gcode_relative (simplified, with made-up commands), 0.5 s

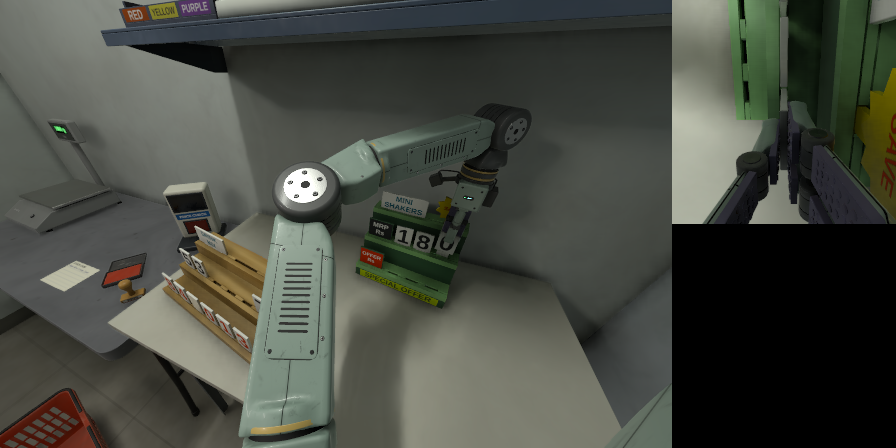R 507 -474 1027, 4 3 -100, 56 -83 0, 4. Base. Camera 236 -38 1353, 75 -36 -56, -43 -90 0

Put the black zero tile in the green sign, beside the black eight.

G91 G1 X0.5 Y1.2 Z-11.9 A-0.9 B1.5 C0.0 S0.0
